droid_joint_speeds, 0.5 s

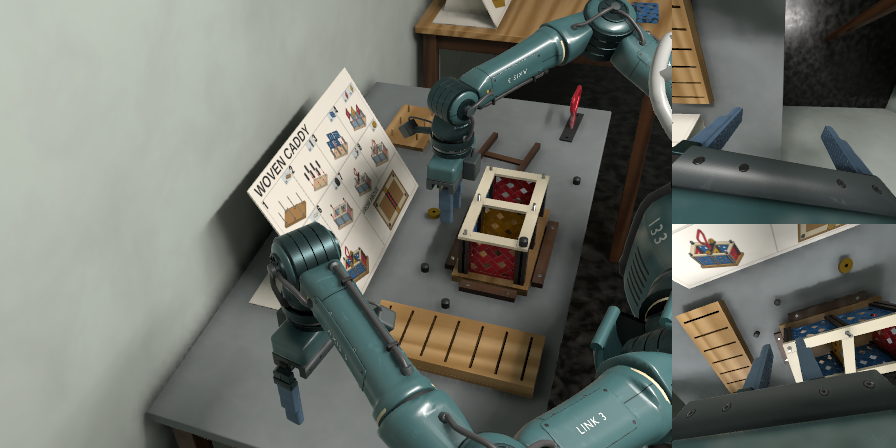R joints 115 20 -108 90 -66 82 58, 462 -52 155, -1 1 -100, 13 -99 -1, 32. L joints 130 70 -113 98 105 -103 27, 417 398 215, 0 0 -100, 0 100 0, 110. Torso joints 281. Base. Camera 31 855 954, 46 -62 -63, -83 -55 -8

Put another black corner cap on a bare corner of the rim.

[-0.35, -0.15, -0.06, -0.32, -0.22, -0.14, -0.71, 0.71, 0.00, 0.00, 0.00, 0.00, 0.00, 0.00, 0.00, 0.00, 0.000, 0.000, 0.000, 0.000]
